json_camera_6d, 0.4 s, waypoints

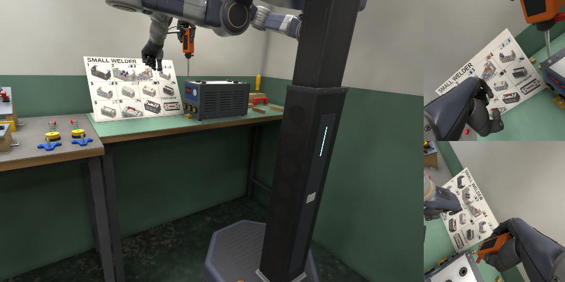R -117 -474 1082, 0 92 40, -89 -18 42, 35, tips 18 22 124, 22 72 126, 3 72 126, -13 71 122, -28 69 109. L -244 -304 1017, -5 94 34, 55 31 -77, 16, tips 17 -25 106, 17 -69 107, 7 -43 74, -10 -41 66, -21 -39 60. Base. Camera 1104, 5 -94 -34
{"right": {"position": [-0.117, -0.474, 1.082], "rotation": [-0.459, 0.353, -0.816, -0.889, -0.185, 0.420], "gripper": 0.035, "thumb": [0.018, 0.022, 0.124], "index": [0.022, 0.072, 0.126], "middle": [0.003, 0.072, 0.126], "ring": [-0.013, 0.071, 0.122], "little": [-0.028, 0.069, 0.109]}, "left": {"position": [-0.244, -0.304, 1.017], "rotation": [0.830, -0.145, 0.538, 0.555, 0.307, -0.773], "gripper": 0.016, "thumb": [0.017, -0.025, 0.106], "index": [0.017, -0.069, 0.107], "middle": [0.007, -0.043, 0.074], "ring": [-0.010, -0.041, 0.066], "little": [-0.021, -0.039, 0.060]}, "base": [0.000, 0.000, 0.000]}

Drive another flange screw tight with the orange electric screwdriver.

{"right": {"position": [-0.117, -0.470, 1.084], "rotation": [-0.459, 0.352, -0.815, -0.888, -0.187, 0.420], "gripper": 0.021, "thumb": [0.016, 0.054, 0.113], "index": [0.021, 0.052, 0.120], "middle": [0.004, 0.062, 0.122], "ring": [-0.012, 0.067, 0.121], "little": [-0.028, 0.069, 0.109]}, "left": {"position": [-0.244, -0.304, 1.017], "rotation": [0.830, -0.145, 0.538, 0.555, 0.307, -0.773], "gripper": 0.016, "thumb": [0.017, -0.025, 0.106], "index": [0.017, -0.069, 0.107], "middle": [0.007, -0.043, 0.074], "ring": [-0.010, -0.041, 0.065], "little": [-0.021, -0.039, 0.060]}, "base": [0.000, 0.000, 0.000]}
